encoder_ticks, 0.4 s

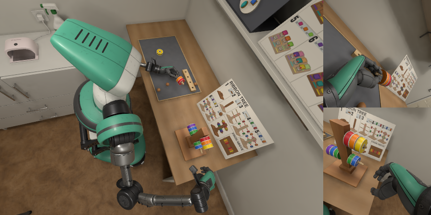R joints -4 51 53 112 81 -96 2, 386 -471 966, -1 31 -95, 100 1 -1, 30, tips 15 24 125, 24 69 126, 6 69 125, -10 40 66, -21 39 59. L joints 0 50 -16 113 10 9 126, 517 163 885, 35 -94 5, -94 -35 3, 0, tips 16 -40 123, 24 -54 125, 5 -55 125, -10 -43 56, -22 -42 51. Torso joints 198. Base. Camera 93 -416 1783, 24 37 -90, 95 -30 13
2000,2626,2654,3326,2974,959,2070,30,15,24,125,24,69,126,6,69,125,-10,40,66,-21,39,59,2047,2622,1869,3338,2162,2148,3482,0,16,-40,123,24,-54,125,5,-55,125,-10,-43,56,-22,-42,51,198,0,0,2048

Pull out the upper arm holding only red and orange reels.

2001,2627,2654,3327,2974,958,2072,30,15,24,125,24,69,126,6,69,125,-10,40,66,-21,39,59,2027,2610,1900,3310,2110,2176,3528,0,18,-56,117,22,-45,122,5,-47,121,-11,-42,56,-22,-42,51,198,0,0,2048
